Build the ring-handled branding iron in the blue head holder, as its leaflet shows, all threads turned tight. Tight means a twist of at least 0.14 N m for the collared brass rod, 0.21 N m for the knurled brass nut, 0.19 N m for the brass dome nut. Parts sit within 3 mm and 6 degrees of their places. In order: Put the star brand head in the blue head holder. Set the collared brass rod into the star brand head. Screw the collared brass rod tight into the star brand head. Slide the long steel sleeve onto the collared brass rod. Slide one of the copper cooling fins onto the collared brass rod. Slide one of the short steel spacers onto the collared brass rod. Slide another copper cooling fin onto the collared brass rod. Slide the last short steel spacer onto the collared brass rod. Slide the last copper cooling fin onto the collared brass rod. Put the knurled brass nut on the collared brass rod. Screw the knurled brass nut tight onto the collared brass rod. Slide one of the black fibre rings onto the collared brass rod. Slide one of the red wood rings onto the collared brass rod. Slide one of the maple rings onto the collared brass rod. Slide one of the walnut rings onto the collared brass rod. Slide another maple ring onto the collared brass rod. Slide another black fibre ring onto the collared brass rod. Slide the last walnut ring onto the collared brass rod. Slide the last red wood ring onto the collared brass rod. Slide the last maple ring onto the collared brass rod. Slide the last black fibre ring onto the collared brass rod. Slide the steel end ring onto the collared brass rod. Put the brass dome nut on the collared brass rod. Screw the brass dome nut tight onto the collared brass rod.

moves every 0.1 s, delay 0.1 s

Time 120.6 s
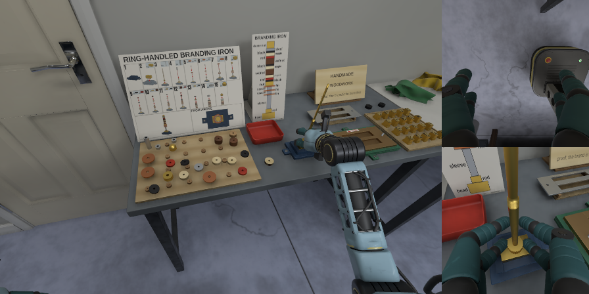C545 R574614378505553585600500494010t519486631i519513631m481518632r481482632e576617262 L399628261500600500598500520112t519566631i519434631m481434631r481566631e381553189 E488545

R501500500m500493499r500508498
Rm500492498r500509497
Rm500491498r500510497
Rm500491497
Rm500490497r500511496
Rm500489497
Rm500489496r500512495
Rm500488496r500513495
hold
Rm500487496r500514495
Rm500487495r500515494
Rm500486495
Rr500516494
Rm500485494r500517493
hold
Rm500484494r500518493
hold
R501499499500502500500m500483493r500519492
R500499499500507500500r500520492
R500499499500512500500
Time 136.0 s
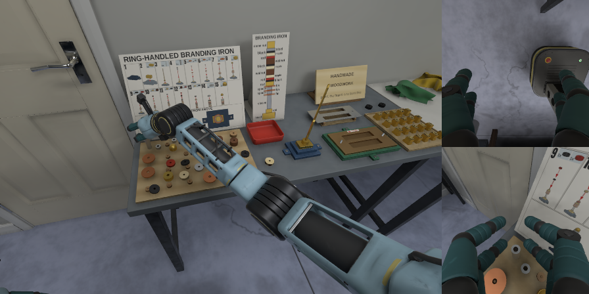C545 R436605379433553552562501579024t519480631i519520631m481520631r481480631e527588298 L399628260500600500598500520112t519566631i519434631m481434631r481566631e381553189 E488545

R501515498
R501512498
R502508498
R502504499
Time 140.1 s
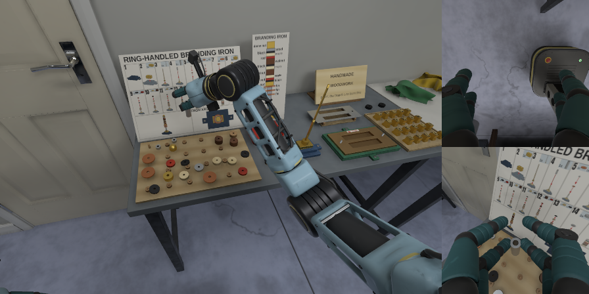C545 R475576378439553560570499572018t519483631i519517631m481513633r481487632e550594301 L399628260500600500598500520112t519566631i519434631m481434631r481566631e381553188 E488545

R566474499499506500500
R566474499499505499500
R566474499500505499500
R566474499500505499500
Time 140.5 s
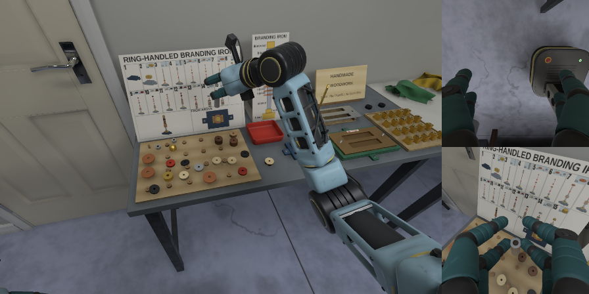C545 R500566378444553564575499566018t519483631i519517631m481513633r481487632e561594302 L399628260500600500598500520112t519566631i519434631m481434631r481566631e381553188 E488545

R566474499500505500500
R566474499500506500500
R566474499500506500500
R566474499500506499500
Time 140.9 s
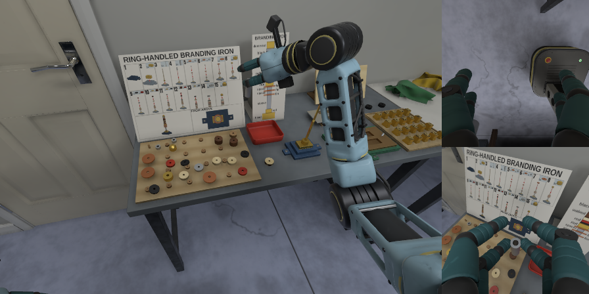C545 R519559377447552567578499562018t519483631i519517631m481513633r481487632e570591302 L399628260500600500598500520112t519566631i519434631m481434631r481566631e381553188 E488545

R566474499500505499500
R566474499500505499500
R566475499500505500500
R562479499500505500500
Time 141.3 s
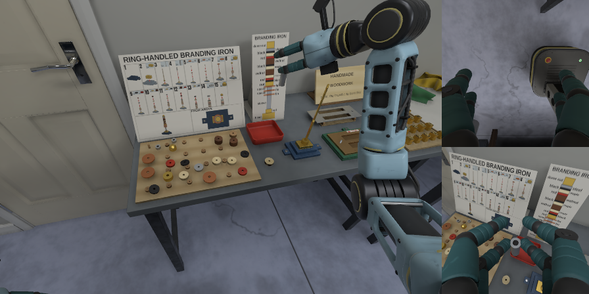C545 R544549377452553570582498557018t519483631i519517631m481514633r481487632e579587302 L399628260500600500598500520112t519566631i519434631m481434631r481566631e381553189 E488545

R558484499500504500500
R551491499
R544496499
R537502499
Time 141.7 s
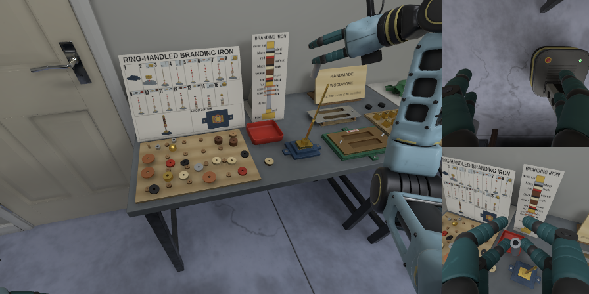C545 R563544377455553572584499554018t519483631i519517631m481514633r481487632e586582301 L399628260500600500598500520112t519566631i519434631m481434631r481566631e381553189 E488545

R531506499
R522509499
R512511499
R505509499
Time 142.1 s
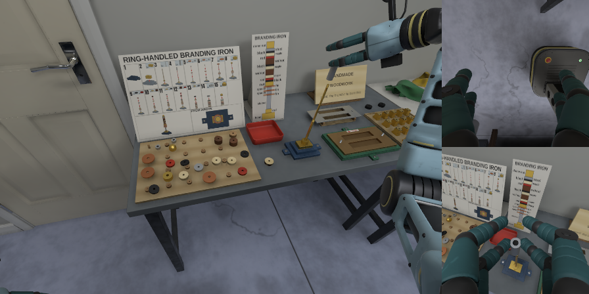C545 R572546377455553572584499554018t519483631i519517631m481514633r481487632e590582298 L399628260500600500598500520112t519566631i519434631m481434631r481566631e381553189 E488545

hold
hold
hold
R500499498500501500500
hold
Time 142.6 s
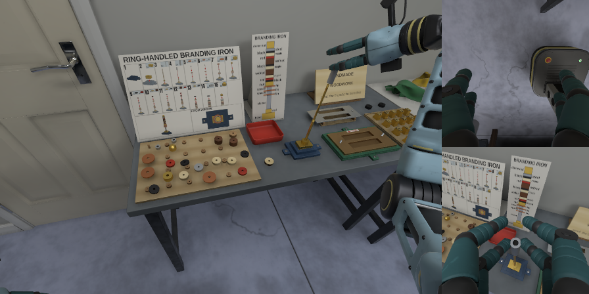C545 R573548377455553572585498553018t519483631i519517631m481513633r481487632e591584297 L399628260500600500598500520112t519566631i519434631m481434631r481566631e381553189 E488545

hold
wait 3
R499500499
hold
hold
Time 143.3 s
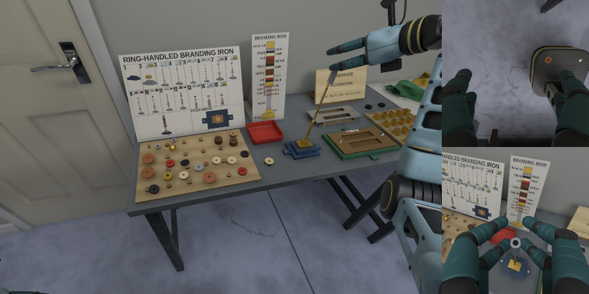C545 R573548377456553573585498553018t519483631i519517631m481514633r481487632e590584297 L399628260500600500598500520112t519566631i519434631m481434631r481566631e381553189 E488545

hold
R500501499
R500502500
R500504500
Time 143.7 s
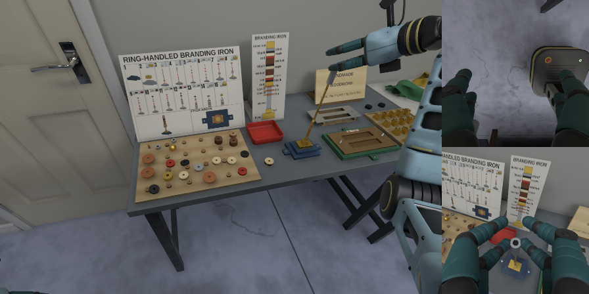C545 R573549377456553573585498553018t519483631i519517631m481513633r481487632e590584297 L399628260500600500598500520112t519566631i519434631m481434631r481566631e381553189 E488545

R500507499
R500516499
R500527499
R500540499
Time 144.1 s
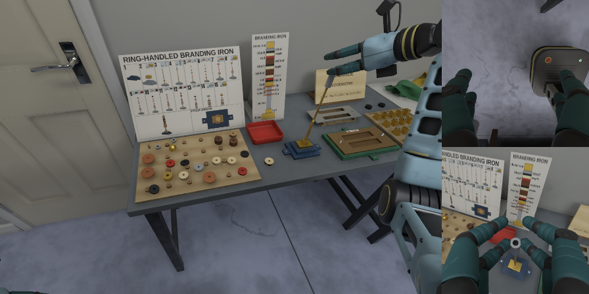C545 R573553377456553573585498553018t519483631i519517631m481513633r481487632e590586296 L399628260500600500598500520112t519566631i519434631m481434631r481566631e381553189 E488545

R501548499
R500553499
R500553499
R500546499
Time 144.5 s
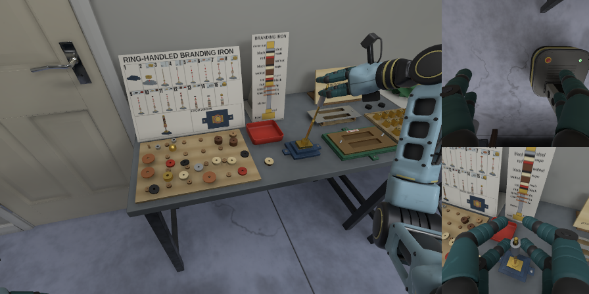C545 R573566377456553573585498553018t519483631i519517631m481513633r481487632e588596289 L399628260500600500598500520112t519566631i519434631m481434631r481566631e381553189 E488545

R500535499
R501521498
hold
hold
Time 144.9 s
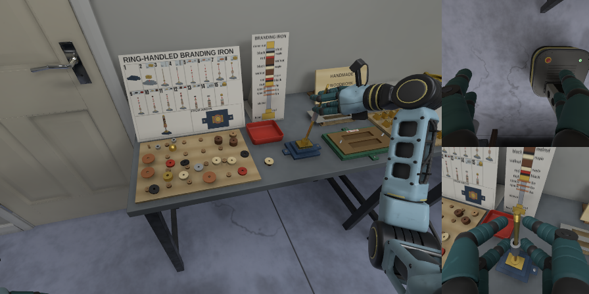C545 R573580377456553573585498553018t519483631i519517631m481513633r481487632e586603283 L399628260500600500598500520112t519566631i519434631m481434631r481566631e381553189 E488545

R500500499
hold
hold
R500502500
R501504500
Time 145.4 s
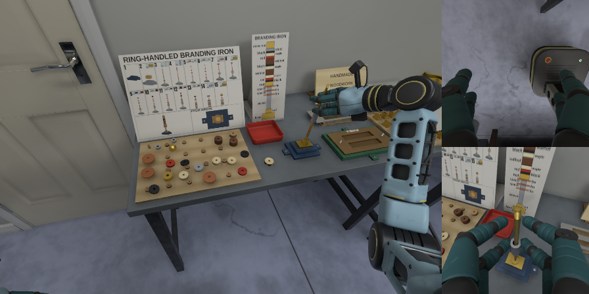C545 R573581377456553573585498553018t519483631i519517631m481514633r481487632e586603282 L399628260500600500598500520112t519566631i519434631m481434631r481566631e381553189 E488545

hold
R501502499
hold
hold
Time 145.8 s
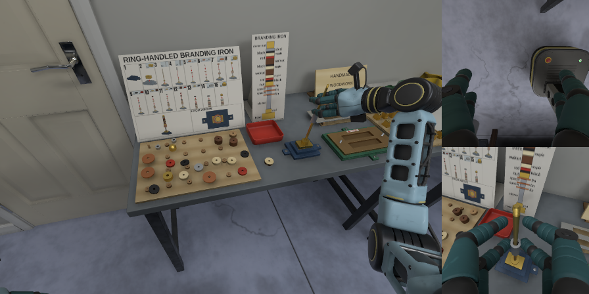C545 R573582377456553573585498553018t519483631i519517631m481514633r481487632e586604282 L399628260500600500598500520112t519566631i519434631m481434631r481566631e381553189 E488545

R500499499
hold
R500504499
R500512499
R500521499
R500528499
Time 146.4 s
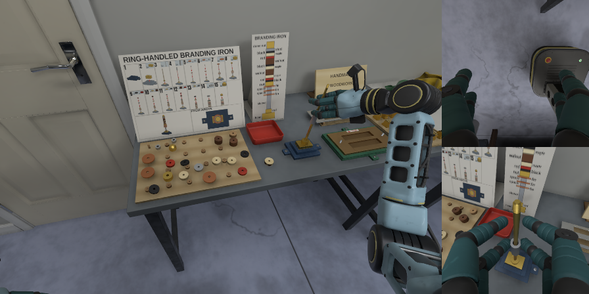C545 R573584377456553573585498553018t519483631i519517631m481514633r481487632e586604281 L399628260500600500598500520112t519566631i519434631m481434631r481566631e381553189 E488545

R500533499
R500534499
R500532499
R500527500
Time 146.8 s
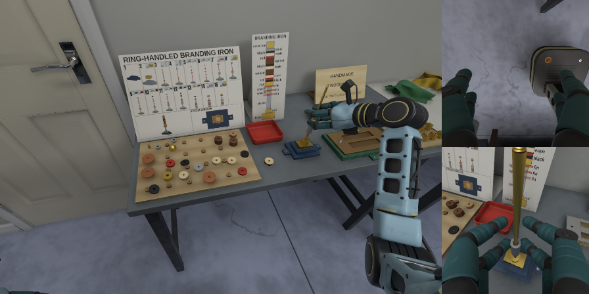C545 R573594377456553573585498553018t519483631i519517631m481514633r481487632e584608276 L399628260500600500598500520112t519566631i519434631m481434631r481566631e381553189 E488545

R500519500
R500510500
R500504499
hold
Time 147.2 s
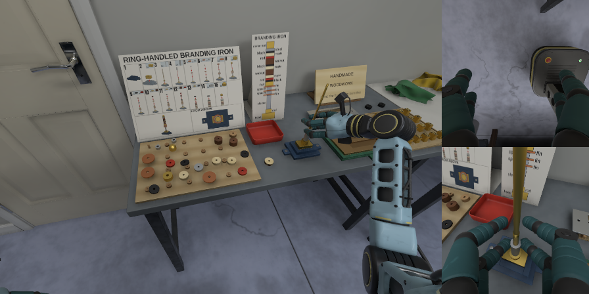C545 R573602378456553573585498553018t519483631i519517631m481514633r481487632e582611273 L399628261500600500598500520112t519566631i519434631m481434631r481566631e381553189 E488545

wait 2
Rm500497499r500503499
Rm500499500r500501500
Rt500499500i500501500m500501500r500499500
Rt500496500i500504500m500503500r500497500
Rt500494500i500506500m500505499r500495499
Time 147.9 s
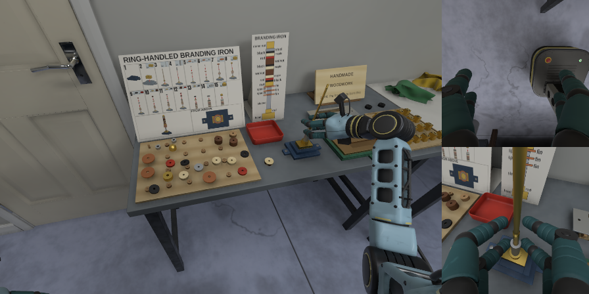C545 R573602378456553573585498553018t519483631i519517631m481515633r481486633e582611273 L399628261500600500598500520112t519566631i519434631m481434631r481566631e381553189 E488545

Rt500484500i500516500m500520498r500481499
Rt500487500i500513500m500518498r500482499
Rm500513499r500487499
Rm500504499
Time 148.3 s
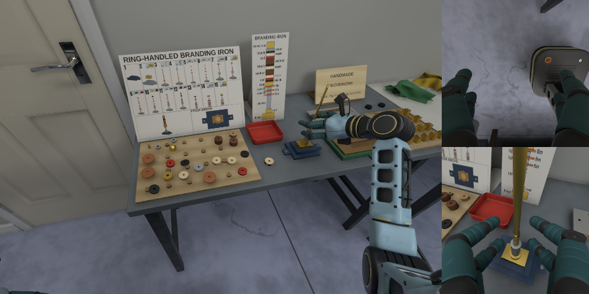C545 R573602378456553573585498553044t519469631i519529631m481529632r481472632e582611273 L399628260500600500598500520112t519566631i519434631m481434631r481566631e381553189 E488545

hold
hold
hold
R507498489
R512496478
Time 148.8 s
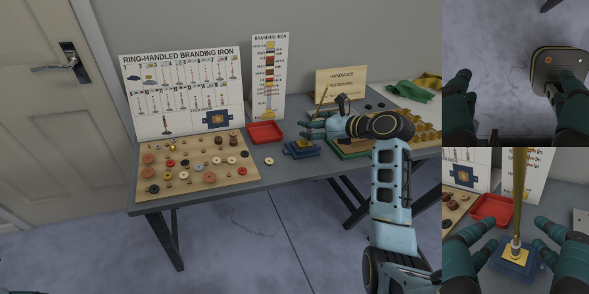C545 R573602377456553573585498553050t519467631i519533631m481533631r481467631e582611273 L399628260500600500598500520112t519566631i519434631m481434631r481566631e381553189 E488545

R512494466
R505493458
R485492457
R463492460
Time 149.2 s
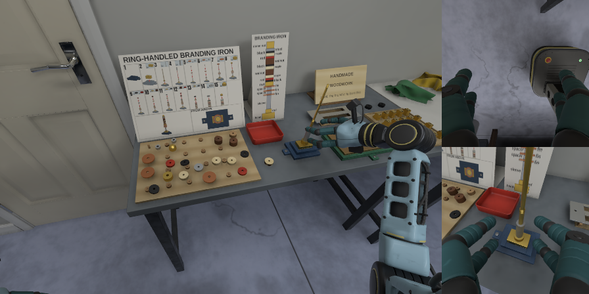C545 R576600366457553573585498552050t519467631i519533631m481533631r481467631e583613266 L399628260500600500598500520112t519566631i519434631m481434631r481566631e381553189 E488545

R446494469499497500500
R436496479499495501500
R432498488500494501500
R431499493500493501500
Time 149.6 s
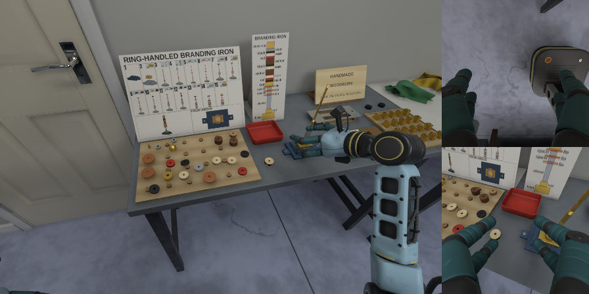C545 R558598357455553571584498554050t519467631i519533631m481533631r481467631e579617259 L399628261500600500598500520112t519566631i519434631m481434631r481566631e381553189 E488545

R431499494500493501500
R430499494500493501500
R430498494500494501500
R430498494500494501500
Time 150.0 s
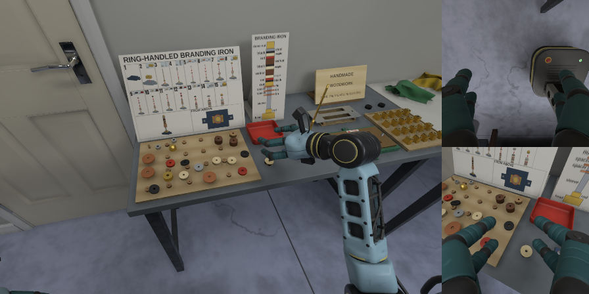C545 R537598356450553568580498560050t519467631i519533631m481533631r481467631e572618260 L399628261500600500598500520112t519566631i519434631m481434631r481566631e381553189 E488545

R431498494500494501500
R431499495500494501500
R431499495500493501500
R430499494500493501500
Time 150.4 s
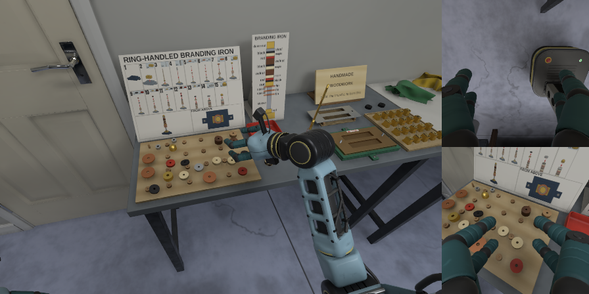C545 R514598354446553565576499565050t519467631i519533631m481533631r481467631e563619265 L399628261500600500598500520112t519566631i519434631m481434631r481566631e381553189 E488545

R430499494500494500500
R431498494500494500500
R431498494501494501500
R431498494501494501500
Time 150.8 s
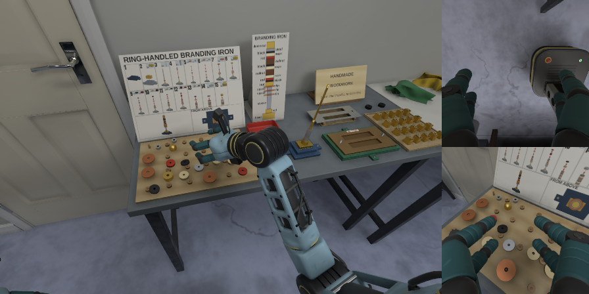C545 R490598353441554561572499570050t519467631i519533631m481533631r481467631e552618270 L399628261500600500598500520112t519566631i519434631m481434631r481566631e381553189 E488545

R431499495501494501500
R431499494500494501500e466487514
R431502494500493501500e475484520
R435507494500493501500e478484519
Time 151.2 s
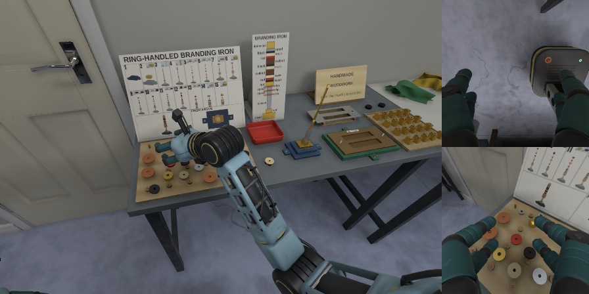C545 R463598352437553556566500575050t519467631i519533631m481533631r481467631e540614274 L399628261500600500598500520112t519566631i519434631m481434631r481566631e381553189 E488545

R446520495500494501500e485489511
R460533496e496494507
R476537497e504500503
R490534499
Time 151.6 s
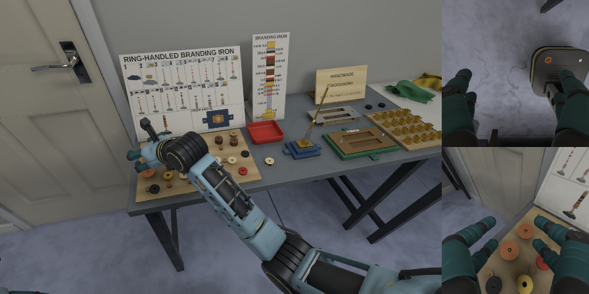C545 R445606350433553552562500579050t519467631i519533631m481533631r481467631e535610278 L399628261500600500598500520112t519566631i519434631m481434631r481566631e381553189 E488545

R498522499
R501511499500500500500
R501503499
hold
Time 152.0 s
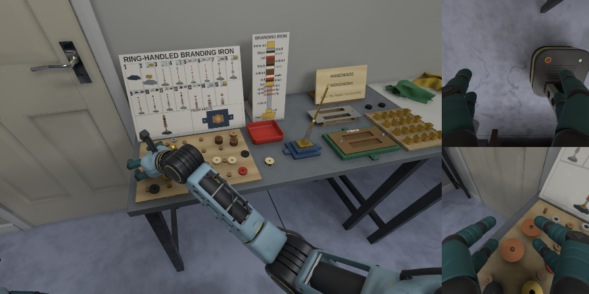C545 R443613350433553552562500579050t519467631i519533631m481533631r481467631e537611278 L399628260500600500598500520112t519566631i519434631m481434631r481566631e381553189 E488545

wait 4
R501499500
hold
hold
hold
R500504498
R499510496
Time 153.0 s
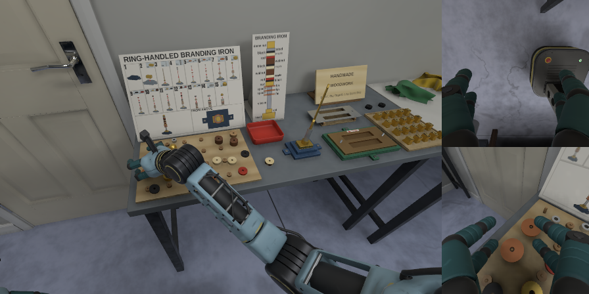C545 R444613350433553552562500579050t519467631i519533631m481533631r481467631e537611278 L399628260500600500598500520112t519566631i519434631m481434631r481566631e381553189 E488545

R498515496
R498516497
R499516498
R500513498
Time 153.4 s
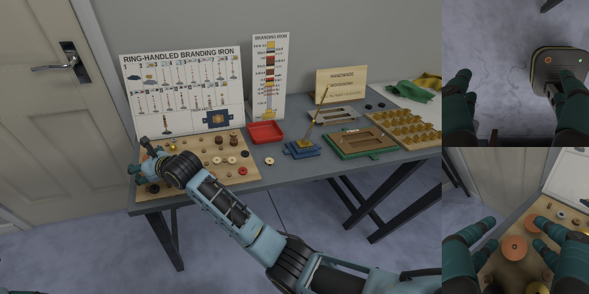C545 R443618350433553552562500579050t519467631i519533631m481533631r481467631e537612276 L399628261500600500598500520112t519566631i519434631m481434631r481566631e381553189 E488545

R501509499
hold
hold
hold
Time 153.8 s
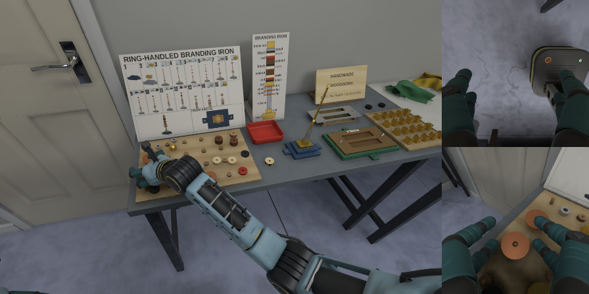C545 R442621349433553552562500579050t519467631i519533631m481533631r481467631e537612276 L399628261500600500598500520112t519566631i519434631m481434631r481566631e381553189 E488545

Rt500505500i500495500m500495500r500505500
hold
Rt500505500i500495500m500495500
Rt500504500i500496500m500495500r500505500
Rt500501500i500499500m500499500r500501500
Rt500507499i500490498m500490498r500511498
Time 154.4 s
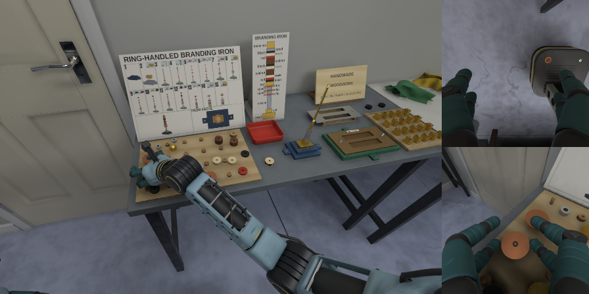C545 R442621349433553552562500579038t519473631i519527631m481527631r481470631e537612276 L399628261500600500598500520112t519566631i519434631m481434631r481566631e381553189 E488545

R501499499t500513496i500480494m500481494r500520494
R501493499t500516495i500477492m500476492r500525492
R501486499t500496501i500506501m500501500r500502500
R501482499t500490503i500514504m500501501
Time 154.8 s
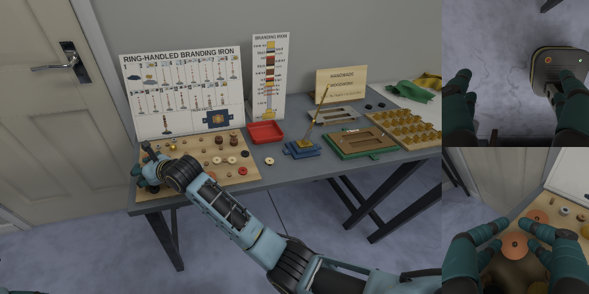C545 R443620349433553552562500579007t519486627i519509626m481525630r481473631e537612275 L399628261500600500598500520112t519566631i519434631m481434631r481566631e381553189 E488545

R501482499r500503501
hold
R501493500r500504500
hold
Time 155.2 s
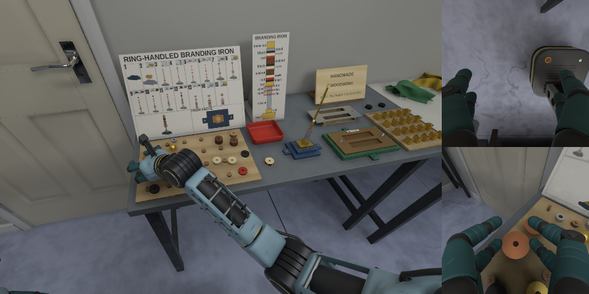C545 R442615349433553552562500579033t519475631i519524631m481528632r481473632e536611276 L399628261500600500598500520112t519566631i519434631m481434631r481566631e381553189 E488545

Rm500497499
Rm500496499
Rr500504499
R501493499m500496499
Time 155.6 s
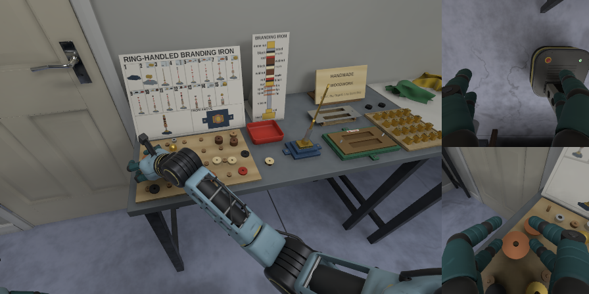C545 R443615349433553552562500579034t519475631i519525631m481527631r481474632e536611277 L399628260500600500598500520112t519566631i519434631m481434631r481566631e381553189 E488545

R502481499m500495499
R508468501500501500500r500504498e499494509
R520459503500502500500e504494512
R535457507500503500500m500494499
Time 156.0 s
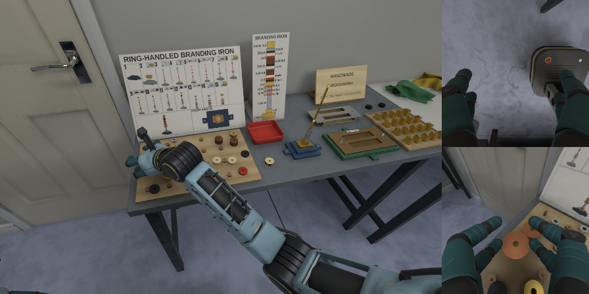C545 R444608349434553553562500578034t519475631i519525631m481527631r481474631e536611278 L399628260500600500598500520112t519566631i519434631m481434631r481566631e381553189 E488545

R548463510500504500500r500505499
R557468512500505500500
R561472513500505500500m500494499
R562473513500505500500
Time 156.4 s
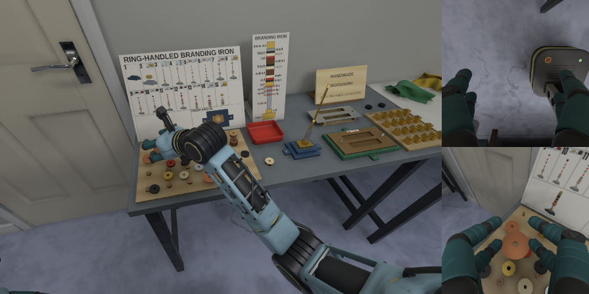C545 R460596353436553556566500575034t519475631i519525631m481527631r481473631e541610281 L399628260500600500598500520112t519566631i519434631m481434631r481566631e381553189 E488545

R562474513500505500500m500493499r500506499
R562474513500506499500e526497511
R562474513500506499500
R563473513500506499500r500507499
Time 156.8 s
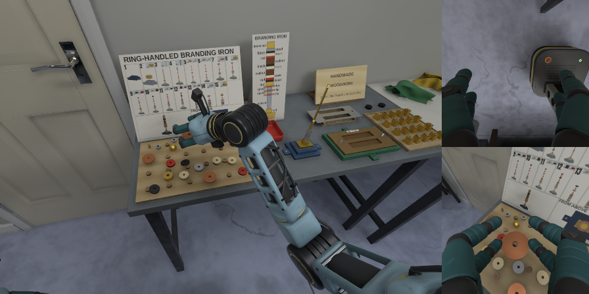C545 R480587357439553559570500571034t519475631i519525631m481526631r481473631e549611283 L399628260500600500598500520112t519566631i519434631m481434631r481566631e381553189 E488545

R563473513500505500500
R563473513500505500500
R562474513500506500500m500493498r500508499
R563474513500506499500
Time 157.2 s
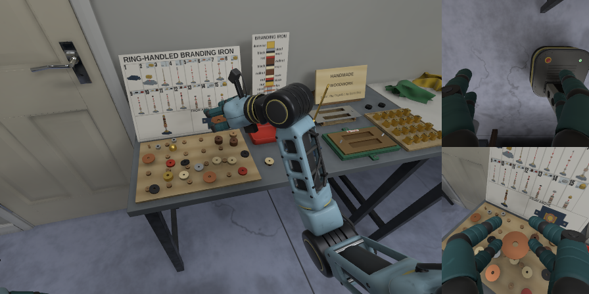C545 R501578362443553563574500567034t519475631i519525631m481526631r481473631e557609287 L399628260500600500598500520112t519566631i519434631m481434631r481566631e381553189 E488545

R563473513500506499500
R563473513499506499500
R563473513500506500500m500492498r500508498
R563473513500506500500r500509498
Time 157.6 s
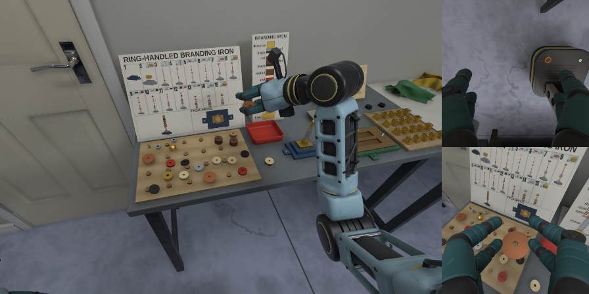C545 R522569366448554566578500562034t519475631i519525631m481526631r481473632e564605291 L399628260500600500598500520112t519566631i519434631m481434631r481566631e381553189 E488545

R563473513500506500500
R562473513500505500500
R562474512500506499500
R560477512500505499500
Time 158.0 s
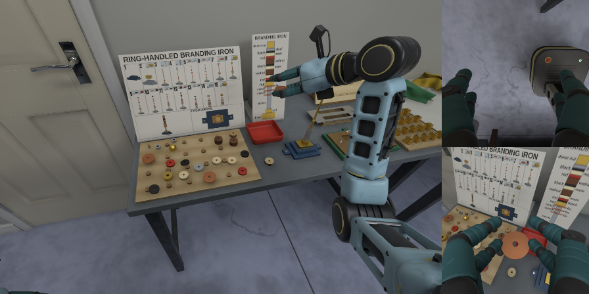C545 R540561370451554569582500558034t519475631i519525631m481526631r481473632e572598296 L399628260500600500598500520112t519566631i519434631m481434631r481566631e381553189 E488545

R556482511500504500500e532479504
R550489510500503500500r500510497e533483498
R545494508e528488495
R539500507m500491498
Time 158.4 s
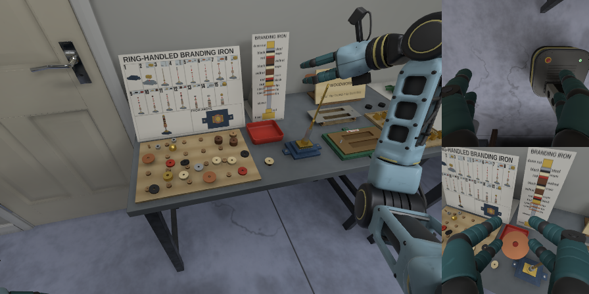C545 R562555375455554571584500554034t519475631i519525631m481526631r481474631e581591298 L399628260500600500598500520112t519566631i519434631m481434631r481566631e381553189 E488545

R533504506
R524508505
R516511502
R508510500m500490498
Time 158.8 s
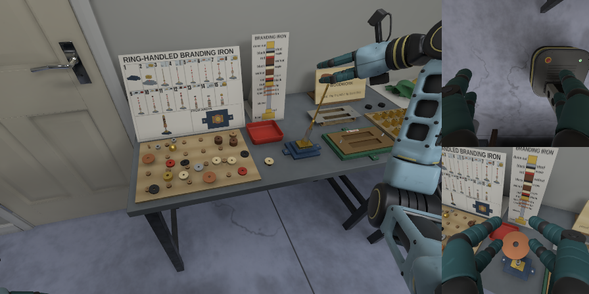C545 R571556377455554571585500553034t519475631i519525631m481527631r481474631e587589296 L399628260500600500598500520112t519566631i519434631m481434631r481566631e381553189 E488545

R503506499
hold
Rr500510498
Rm500489498
hold
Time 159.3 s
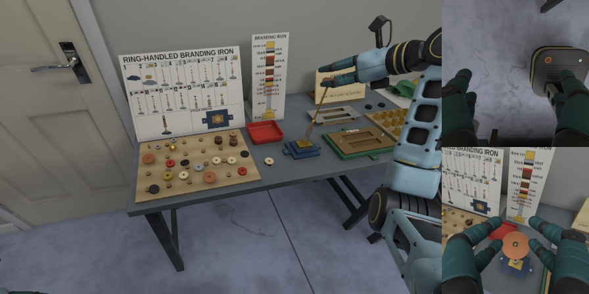C545 R573559377455554571585500553034t519475631i519525631m481527631r481474631e587591295 L399628260500600500598500520112t519566631i519434631m481434631r481566631e381553189 E488545

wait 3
R499500499r500511497
Rm500489497
hold
hold
R500500499
R500502500
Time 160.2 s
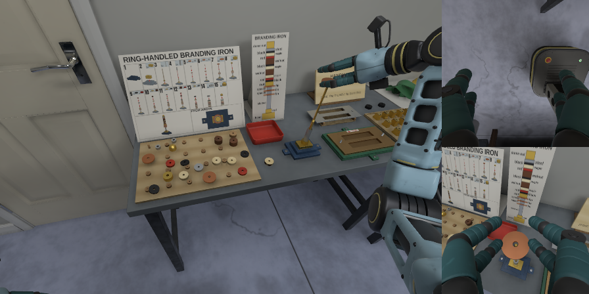C545 R573559377456554571585500553034t519475631i519525631m481526631r481474631e587591295 L399628260500600500598500520112t519566631i519434631m481434631r481566631e381553189 E488545

R500505500m500488497r500512497
R500508500
R500517499
R500527499
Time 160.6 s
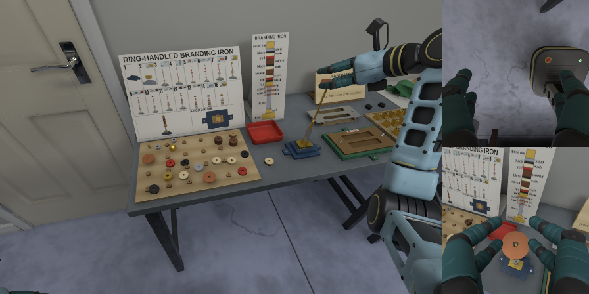C545 R573560378455554571585500553034t519475631i519525631m481526631r481474631e587592294 L399628260500600500598500520112t519566631i519434631m481434631r481566631e381553189 E488545

R500539499
R501547500
R501553500
R500553499
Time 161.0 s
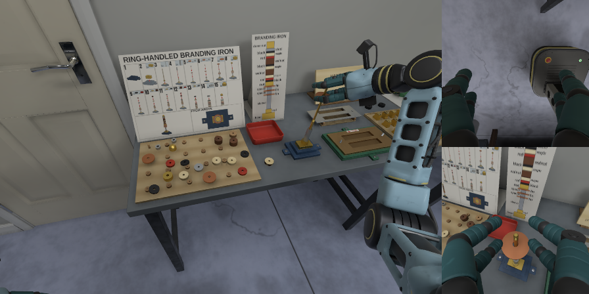C545 R573572378455554571585500553034t519475631i519525631m481526631r481474631e585599289 L399628260500600500598500520112t519566631i519434631m481434631r481566631e381553189 E488545

R500546499
R500535499r500513497
R500521499
hold
